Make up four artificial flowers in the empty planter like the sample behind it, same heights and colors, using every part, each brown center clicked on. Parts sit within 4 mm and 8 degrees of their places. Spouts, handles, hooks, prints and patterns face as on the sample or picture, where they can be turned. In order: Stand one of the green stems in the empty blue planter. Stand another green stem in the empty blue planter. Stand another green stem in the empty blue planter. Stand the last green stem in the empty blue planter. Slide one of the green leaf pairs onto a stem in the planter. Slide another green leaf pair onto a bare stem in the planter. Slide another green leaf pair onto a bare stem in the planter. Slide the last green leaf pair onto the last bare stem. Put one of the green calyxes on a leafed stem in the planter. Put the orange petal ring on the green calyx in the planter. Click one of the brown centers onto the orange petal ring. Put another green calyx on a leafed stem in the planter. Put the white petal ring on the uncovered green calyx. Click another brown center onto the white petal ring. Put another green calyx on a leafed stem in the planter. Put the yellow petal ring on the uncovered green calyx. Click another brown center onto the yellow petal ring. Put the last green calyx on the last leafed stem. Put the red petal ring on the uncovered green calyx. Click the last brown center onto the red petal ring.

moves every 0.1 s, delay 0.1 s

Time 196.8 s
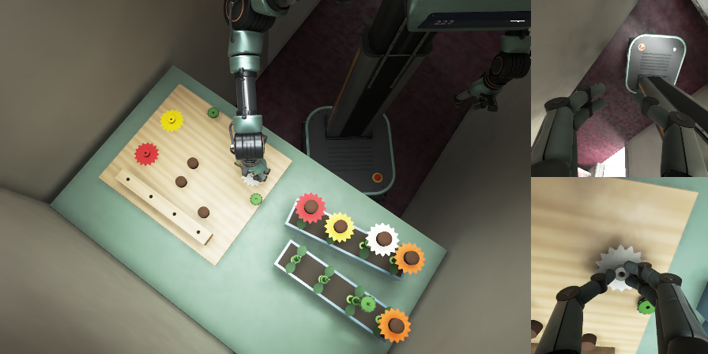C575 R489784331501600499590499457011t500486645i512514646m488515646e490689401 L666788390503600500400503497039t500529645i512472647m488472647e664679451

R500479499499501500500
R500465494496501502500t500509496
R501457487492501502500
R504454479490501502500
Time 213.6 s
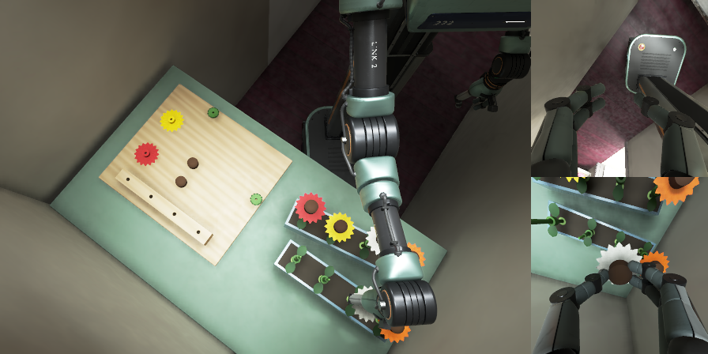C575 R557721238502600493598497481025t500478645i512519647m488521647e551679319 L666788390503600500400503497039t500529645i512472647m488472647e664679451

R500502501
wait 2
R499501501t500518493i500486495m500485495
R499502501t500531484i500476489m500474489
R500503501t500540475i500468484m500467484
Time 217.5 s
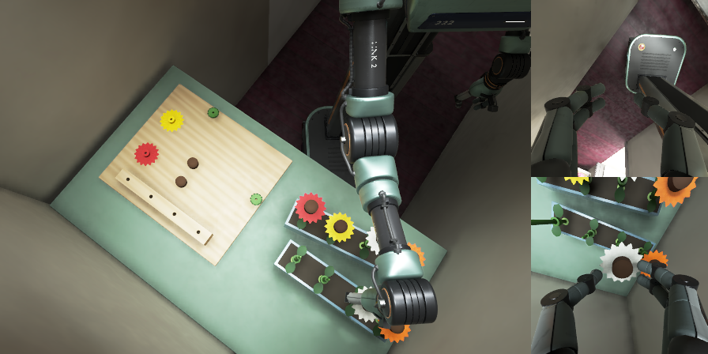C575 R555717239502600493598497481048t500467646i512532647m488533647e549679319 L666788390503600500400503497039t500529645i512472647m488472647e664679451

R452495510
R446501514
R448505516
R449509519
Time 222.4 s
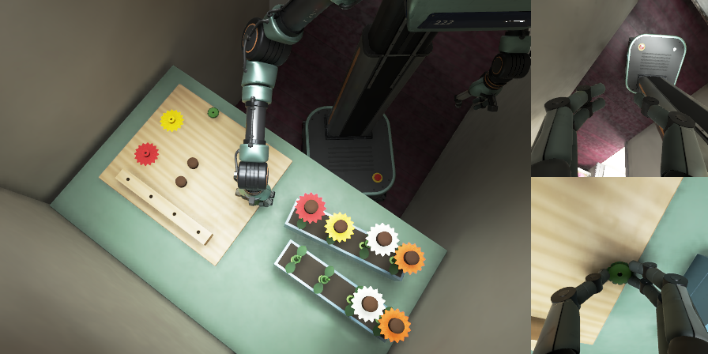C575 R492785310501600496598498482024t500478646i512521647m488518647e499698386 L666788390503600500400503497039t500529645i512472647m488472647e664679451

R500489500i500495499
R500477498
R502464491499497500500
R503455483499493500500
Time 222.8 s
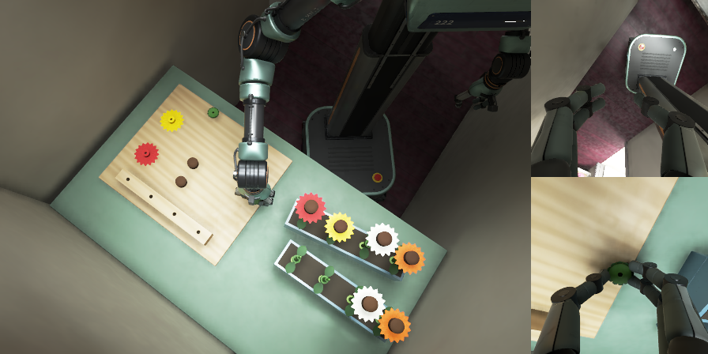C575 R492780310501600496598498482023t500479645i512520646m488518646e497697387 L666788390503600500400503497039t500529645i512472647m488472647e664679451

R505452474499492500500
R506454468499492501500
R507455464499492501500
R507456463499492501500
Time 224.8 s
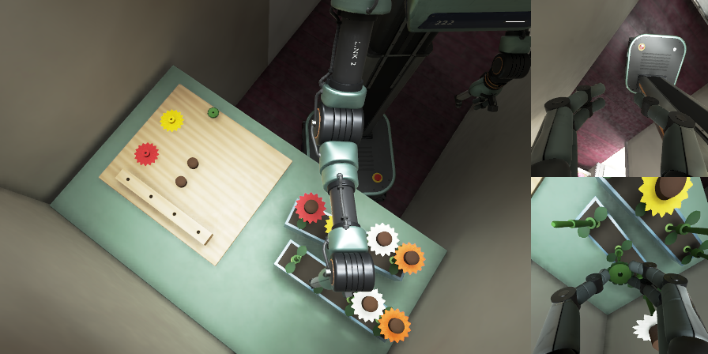C575 R540736252502600497595499531023t500479645i512520647m488518646e539693332 L666788390503600500400503497039t500529645i512472647m488472647e664679451

R506506499500499500500
hold
R500501501
hold
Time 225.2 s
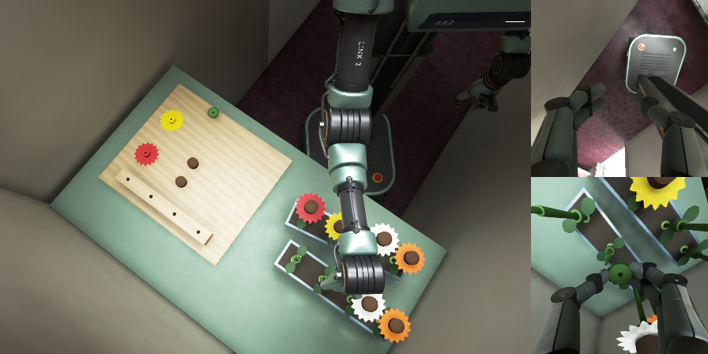C575 R544739252503600497594498533023t500479645i512520647m488518646e542693332 L666788390503600500400503497039t500529645i512472647m488472647e664679451

hold
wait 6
R489502499
R479505498
R483507498
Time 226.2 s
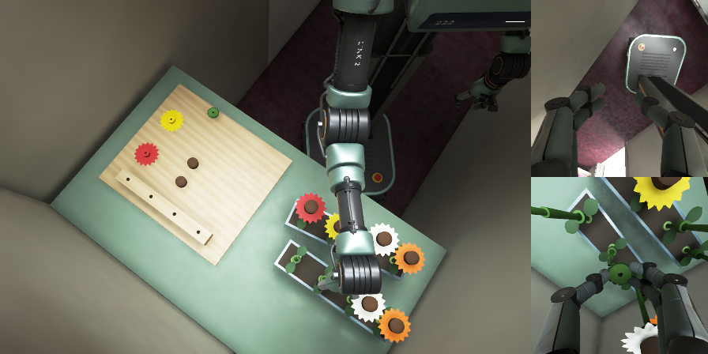C575 R541740251503600497594498533023t500479645i512520647m488518646e541693332 L666788390503600500400503497039t500529645i512472647m488472647e664679451

R493508499
R500509500
R501510501
R501515501i500494498m500496499
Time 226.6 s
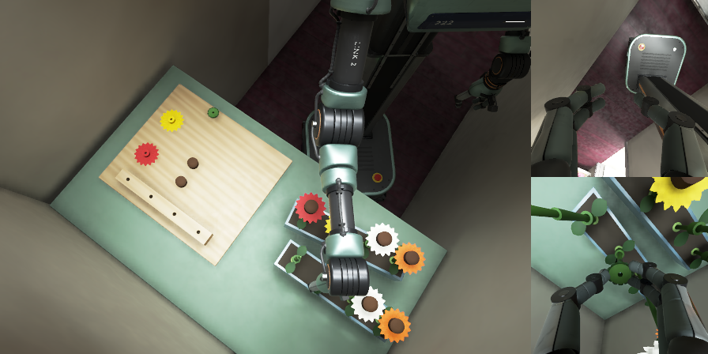C575 R538743251503600497594498533023t500479645i512520647m488518646e538692331 L666788390503600500400503497039t500529645i512472647m488472647e664679451

R499519501
R499517500
R499512500
R500506500
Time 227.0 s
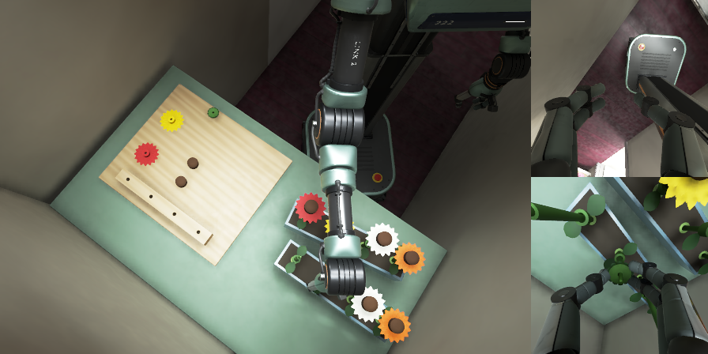C575 R538749251503600497594498533023t500479645i512520646m488518647e538693332 L666788390503600500400503497039t500529645i512472647m488472647e664679451

hold
hold
R500502501t500505499i500496499
Rt500502500i500499500m500499500
Rt500499500i500501500m500501500
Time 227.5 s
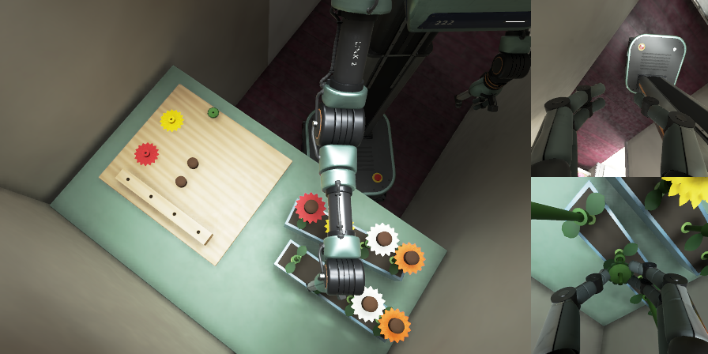C575 R538750251503600497594498533023t500479645i512520646m488518647e538693332 L666788390503600500400503497039t500529645i512472647m488472647e664679451

Rt500498500i500502500m500502500
Rt500497500i500503500m500504500
R500499500t500496500i500504500m500505500
R500489500t500495500i500505500m500507500
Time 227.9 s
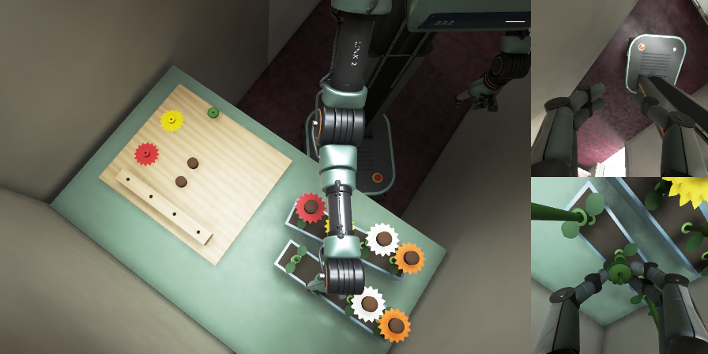C575 R538751251503600497594498533027t500477646i512522647m488521647e538693332 L666788390503600500400503497039t500529645i512472647m488472647e664679451

R499477501
R492464506500501500500
R483457511
R472456509500501500500
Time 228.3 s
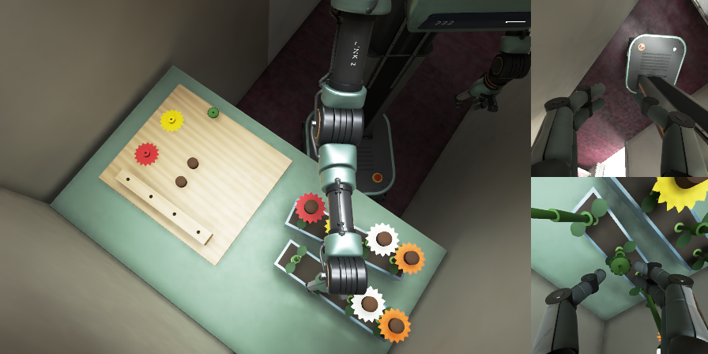C575 R537741251503600497595498532038t500472646i512527647m488527647e537693332 L666788390503600500400503497039t500529645i512472647m488472647e664679451

R462461505500501500500
R454470504501502500500
R448479507
R446489512500501501500
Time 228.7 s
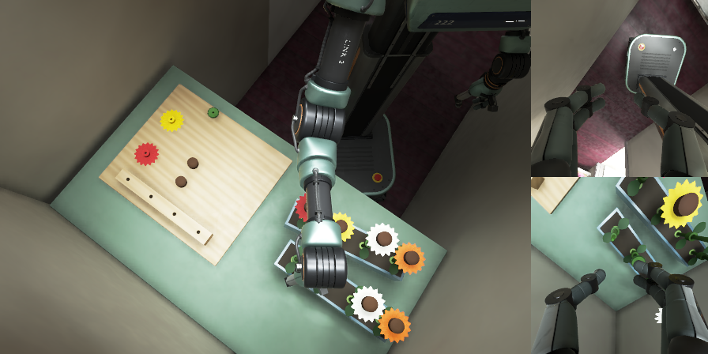C575 R522725254503600497595499531038t500472646i512527647m488527647e525690332 L666788390503600500400503497039t500529645i512472647m488472647e664679451

R445496518500502501500
R448504524
R450509529500502500500
R453514532
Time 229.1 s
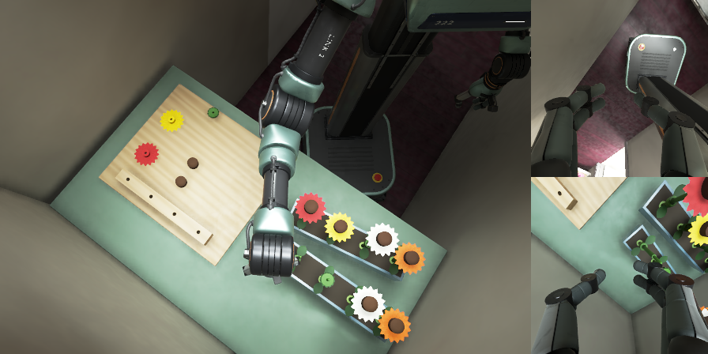C575 R499722261502600497596499528038t500472646i512527647m488527647e507687338 L666788390503600500400503497039t500529645i512472647m488472647e664679451

R456517533500502500500
R458520536500502500500
R461521537500502500500
R463523539500502501500
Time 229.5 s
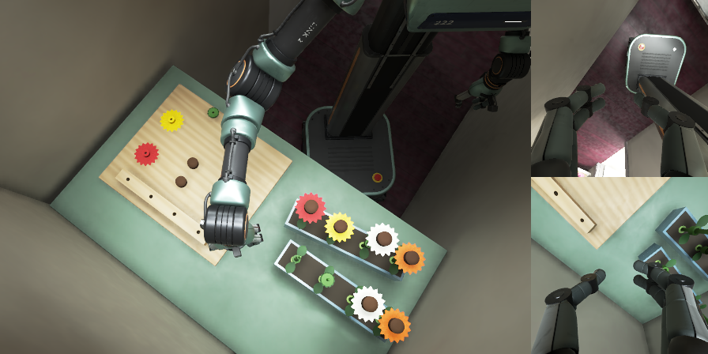C575 R480729275502600497597499526038t500472646i512527647m488527647e490684354 L666788390503600500400503497039t500529645i512472647m488472647e664679451

R465524539500502501500
R466526542500502500500
R468526542500502500500
R470526543501503500500
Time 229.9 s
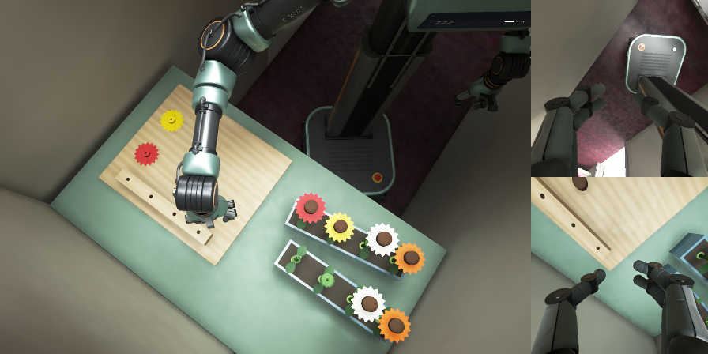C575 R465739291501600497597500523038t500472646i512527647m488527647e477676371 L666788390503600500400503497039t500529645i512472647m488472647e664679451

R472526544
R473526544500502500500
R475526544500502500500
R476526546501503500500
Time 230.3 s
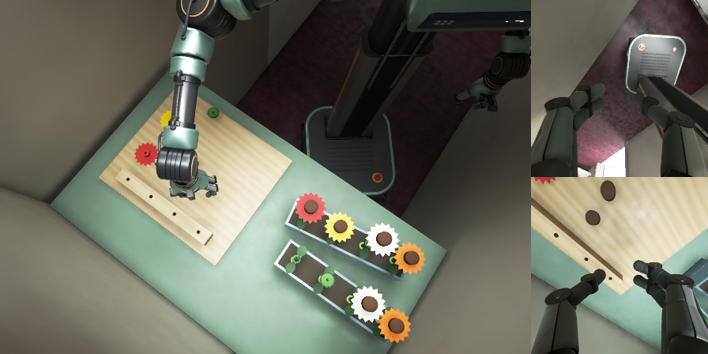C575 R452749309501600497598500520038t500472646i512527647m488527647e469663383 L666788390503600500400503497039t500529645i512472647m488472647e664679451

R476526548501503500500
R477525547501502500500
R478524548500502500500
R479523548500503500500
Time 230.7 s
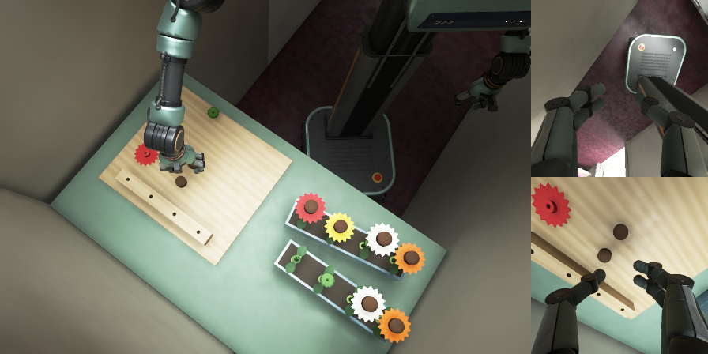C575 R442760329501600498599499516038t500472646i512527647m488527647e466653388 L666788390503600500400503497039t500529645i512472647m488472647e664679451

R479522549501503500500
R481521550501503500500
R481520551501503500500
R481519552501503500500
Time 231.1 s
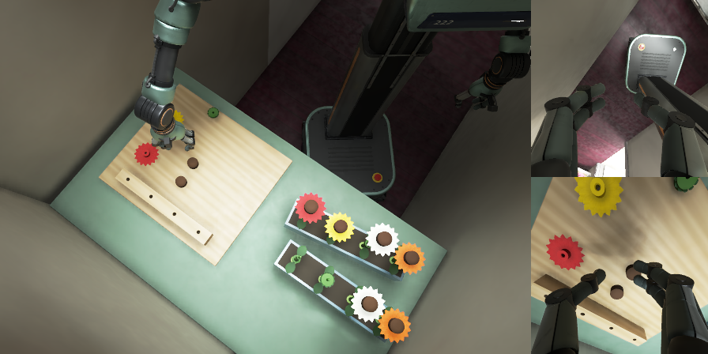C575 R433769350501600499599499512038t500472646i512527647m488527647e467654393 L666788390503600500400503497039t500529645i512472647m488472647e664679451

R483518549501503500500
R486514541
R490510530501501501500
R494506517501501501500
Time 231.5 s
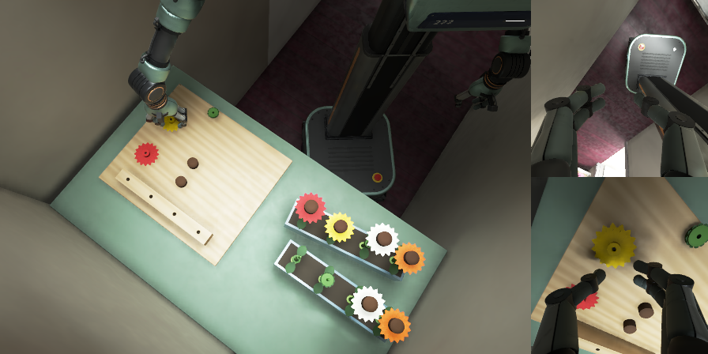C575 R425776370502600500600498508038t500472646i512527647m488527647e470660400 L666788390503600500400503497039t500529645i512472647m488472647e664679451

R498504509
R499502504
R500501501500500500500
hold
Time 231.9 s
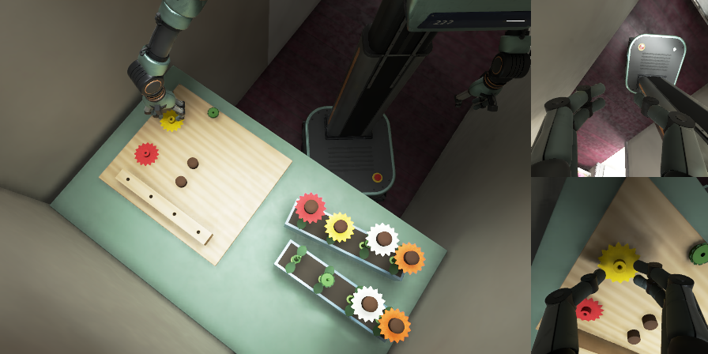C575 R424778375501600500600499507038t500472646i512527647m488527647e471662401 L666788390503600500400503497039t500529645i512472647m488472647e664679451

hold
R499510498t500505500i500496500m500495500
R499518498t500506500i500495500
R501518498t500506500i500495500m500495500
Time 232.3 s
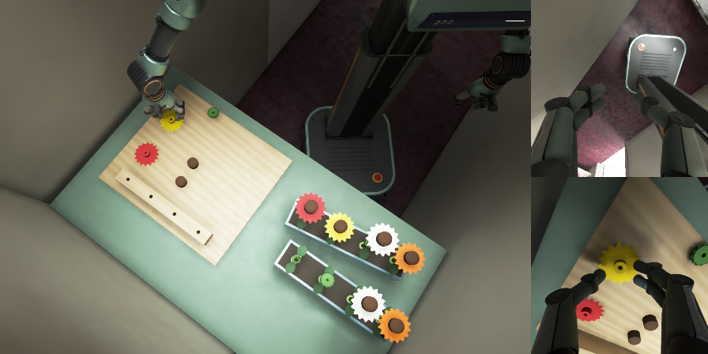C575 R423779375501600500600499507036t500473646i512526647m488527647e472664401 L666788390503600500400503497039t500529645i512472647m488472647e664679451

R501511499t500506500i500495500m500495500
R500506500t500506500i500495500m500495500
Rt500506500i500495500m500495500
Rt500506500i500495500m500495500
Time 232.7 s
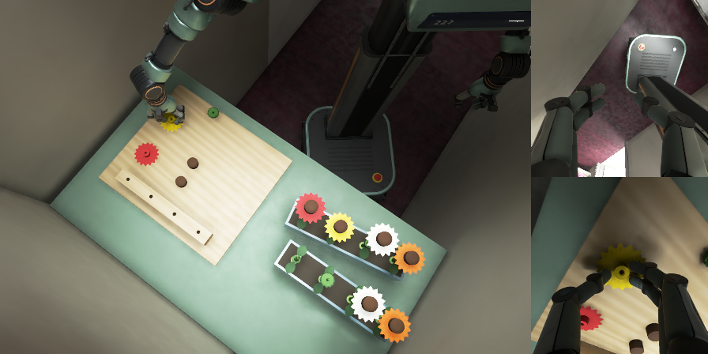C575 R423784375501600500600499507022t500481646i512520647m488520647e475671399 L666788390503600500400503497039t500529645i512472647m488472647e664679451

Rt500505500i500495500m500495500
Rt500505500i500500499m500495500
Rt500505500m500499500
Rt500503499i500496499m500497499
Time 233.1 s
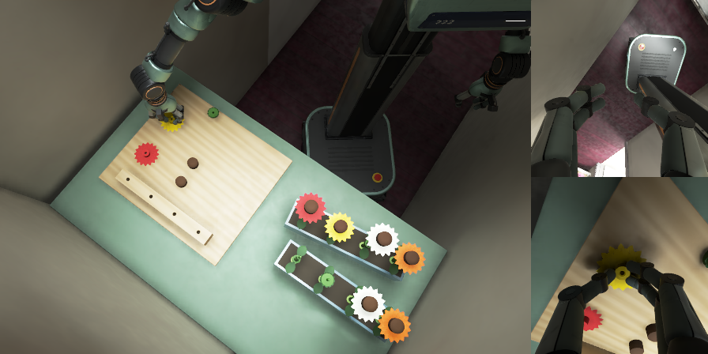C575 R423783375501600500600499507013t500487646i512518646m488516647e475671399 L666788390503600500400503497039t500529645i512472647m488472647e664679451

Rt500506497i500492498m500493497
R502503500t500509495i500489497m500490496
Rt500510495
hold
R501500500
R500491500
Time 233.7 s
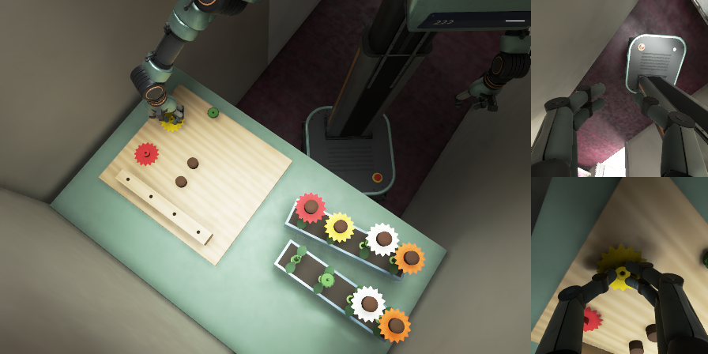C575 R423784375501600500600499507010t500488645i512516646m488515646e475671399 L666788390503600500400503497039t500529645i512472647m488472647e664679451

R501480497
R505475484
R512476470
R516479458500499499500
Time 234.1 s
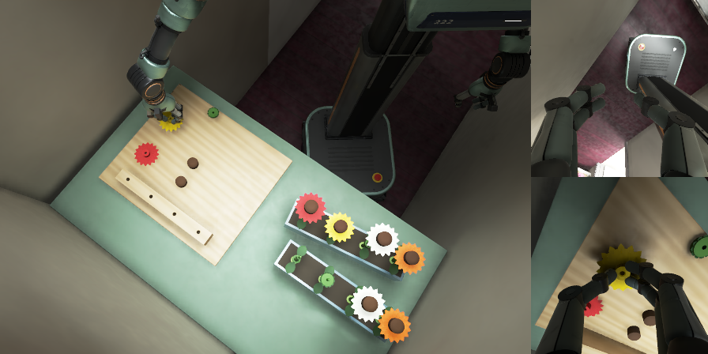C575 R424776371501600500600499507010t500488645i512516646m488515646e470661400 L666788390503600500400503497039t500529645i512472647m488472647e664679451

R519482450
R520485447
R521486447500499500500
R521487449
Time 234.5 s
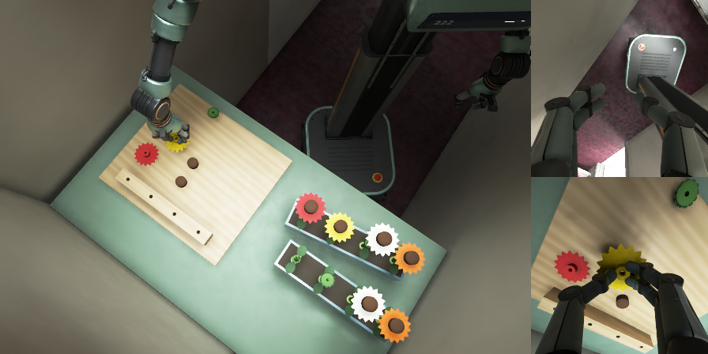C575 R432768350501600500600499508010t500488645i512516646m488515646e466653393 L666788390503600500400503497039t500529645i512472647m488472647e664679451

R521488449500499500500
R522489449
R523490448500499500500
R524490448500499500500
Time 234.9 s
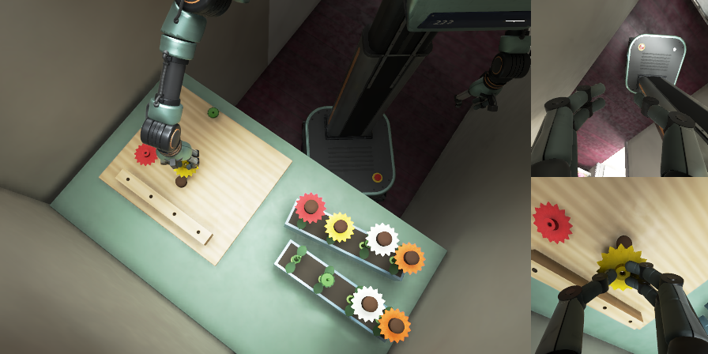C575 R441763329501600501600499510010t500488645i512516646m488515646e468659389 L666788390503600500400503497039t500529645i512472647m488472647e664679451

R525490449500499500500
R527489450500499500500
R528489450500499500500
R529490451
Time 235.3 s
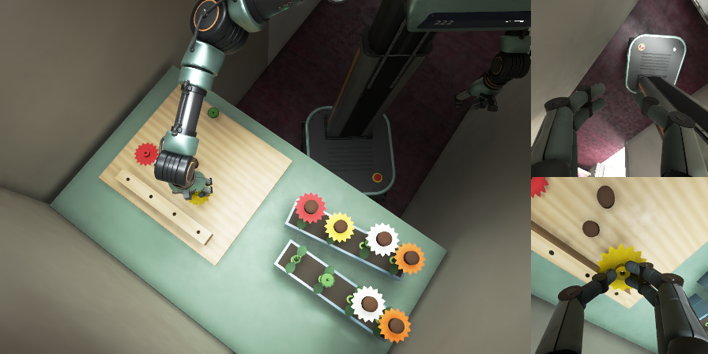C575 R452758308502600501599498511010t500488645i512516646m488515646e475674380 L666788390503600500400503497039t500529645i512472647m488472647e664679451

R530490452499499500500
R532490453
R532490455500499501500
R534490456
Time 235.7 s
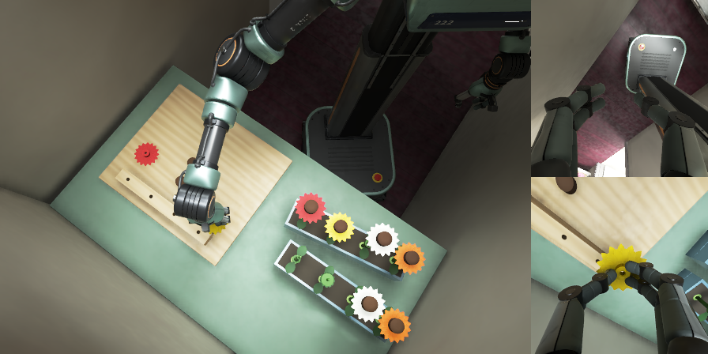C575 R465753288502600501599498512010t500488645i512516646m488515646e486684364 L666788390503600500400503497039t500529645i512472647m488472647e664679451

R536489457500499500500
R538489459500499500500
R540490462
R543490463499499500500
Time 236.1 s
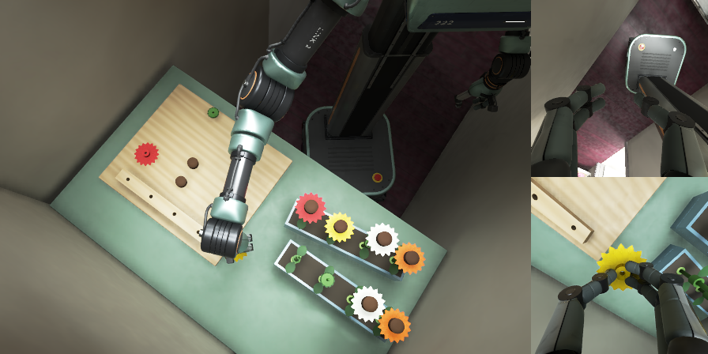C575 R480749270501600501599498514010t500488645i512516646m488515646e499688347 L666788390503600500400503497039t500529645i512472647m488472647e664679451

R545489465499498500500
R547489468
R548489470500499501500
R550490473
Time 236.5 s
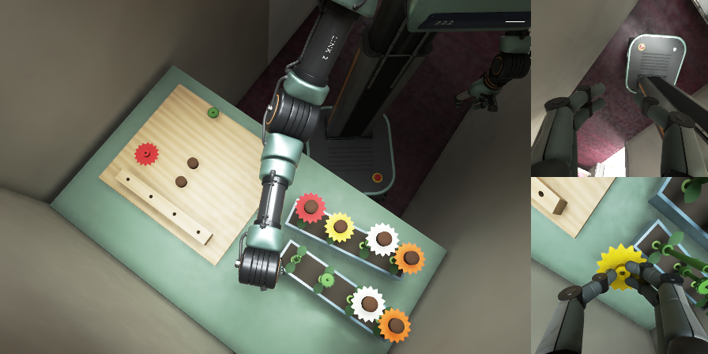C575 R499744255501600501599499516010t500488645i512516646m488515646e513687334 L666788390503600500400503497039t500529645i512472647m488472647e664679451

R551490476500499500500
R550491481
R544492485499499500500
R531495490
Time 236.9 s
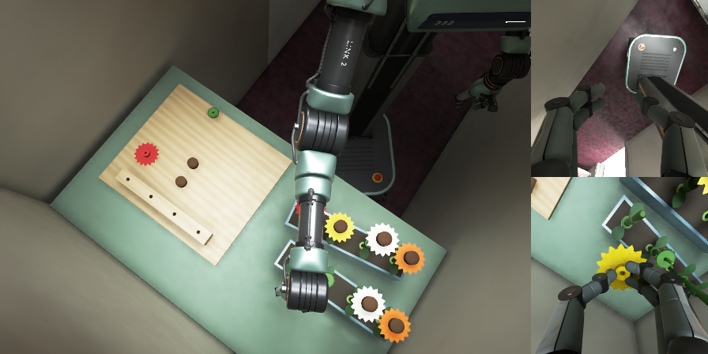C575 R520740246501600501599499517010t500488645i512516646m488515646e527684325 L666788390503600500400503497039t500529645i512472647m488472647e664679451

R518497495
R507499499
hold
hold
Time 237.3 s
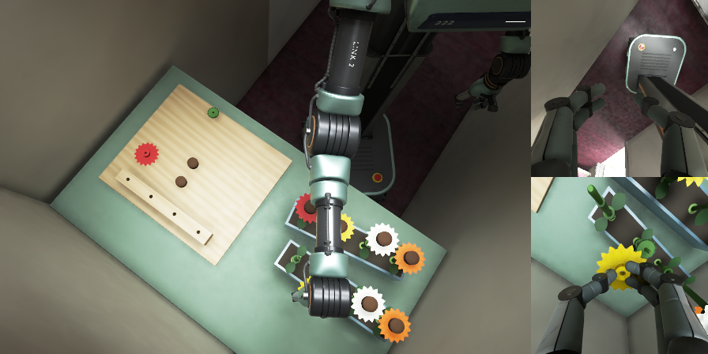C575 R527738244501600500598499517010t500488645i512516646m488515646e533683323 L666788390503600500400503497039t500529645i512472647m488472647e664679451

hold
hold
hold
R500501501
hold
R500501501
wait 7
R516502511501500500500
R530502520
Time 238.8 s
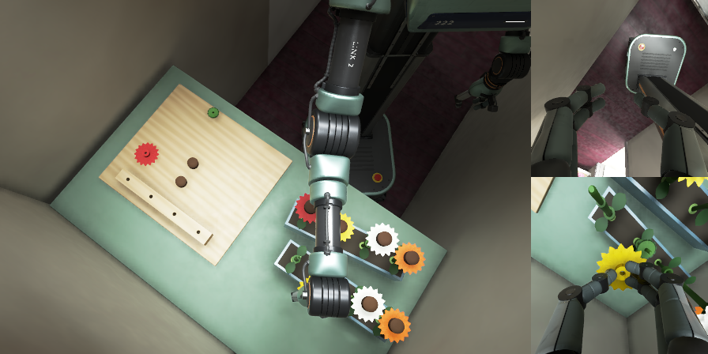C575 R527738244501600500598499517010t500488645i512516646m488515646e533683323 L666788390503600500400503497039t500529645i512472647m488472647e664679451

R528503520
R517503512500500501500
R506506505
R501508501
